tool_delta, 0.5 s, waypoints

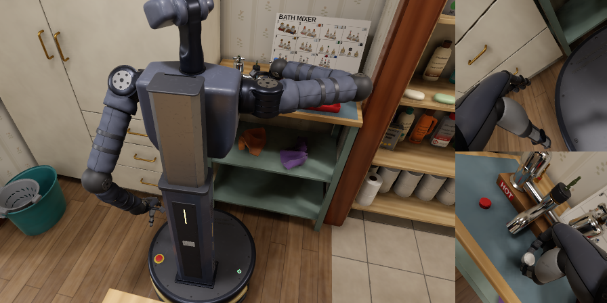R 184 793 1219, 2 100 -1, -16 1 99, 10, tips 16 29 124, 15 63 125, 6 45 63, -10 43 56, -22 42 51. L -334 1264 901, 0 100 0, -16 0 -99, 96, tips 15 12 123, 21 -106 124, 4 -106 125, -13 -107 122, -28 -104 102. Base. Camera 1673, 1 68 73, 100 -1 0

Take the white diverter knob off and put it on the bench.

R500500501500500500504t500497500i500503500m500500500r500500500l500500500 L500500500 B500500500
